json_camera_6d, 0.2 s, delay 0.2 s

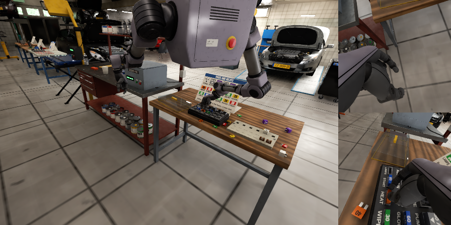R 286 -39 1305, -31 92 23, -50 -37 78, 0, tips 17 38 124, 21 59 126, 5 43 74, -11 40 66, -27 37 60. L -359 -159 1186, -14 98 -13, -34 -17 -92, 24, tips 15 -20 124, 23 -73 125, 5 -44 74, -11 -40 66, -27 -38 59. Base. Camera 631, 4 -89 -46
{"right": {"position": [0.286, -0.039, 1.305], "rotation": [-0.808, -0.128, -0.575, -0.500, -0.369, 0.784], "gripper": 0.000, "thumb": [0.017, 0.038, 0.124], "index": [0.021, 0.059, 0.126], "middle": [0.005, 0.043, 0.074], "ring": [-0.011, 0.040, 0.066], "little": [-0.027, 0.037, 0.060]}, "left": {"position": [-0.359, -0.159, 1.186], "rotation": [0.928, 0.086, -0.363, -0.344, -0.175, -0.922], "gripper": 0.024, "thumb": [0.015, -0.020, 0.124], "index": [0.023, -0.073, 0.125], "middle": [0.005, -0.044, 0.074], "ring": [-0.011, -0.040, 0.066], "little": [-0.027, -0.038, 0.059]}, "base": [0.000, 0.000, 0.000]}

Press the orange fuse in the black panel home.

{"right": {"position": [0.288, -0.052, 1.293], "rotation": [-0.816, -0.127, -0.564, -0.491, -0.362, 0.792], "gripper": 0.025, "thumb": [0.012, 0.015, 0.124], "index": [0.023, 0.071, 0.125], "middle": [0.005, 0.043, 0.075], "ring": [-0.011, 0.040, 0.067], "little": [-0.027, 0.038, 0.060]}, "left": {"position": [-0.359, -0.158, 1.185], "rotation": [0.928, 0.085, -0.363, -0.344, -0.176, -0.922], "gripper": 0.024, "thumb": [0.014, -0.019, 0.124], "index": [0.023, -0.073, 0.125], "middle": [0.005, -0.044, 0.075], "ring": [-0.011, -0.040, 0.067], "little": [-0.027, -0.038, 0.059]}, "base": [0.000, 0.000, 0.000]}
